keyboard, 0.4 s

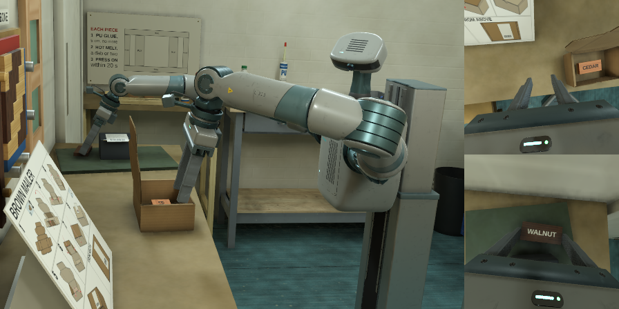R -500 512 1983, -45 89 -5, -10 0 99, 109. L -89 398 1202, -25 96 11, -24 -17 96, 50. Base. Camera 551, 2 25 97, 100 -6 0

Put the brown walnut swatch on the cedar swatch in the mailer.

R> d30 r68 s34 q1 x14
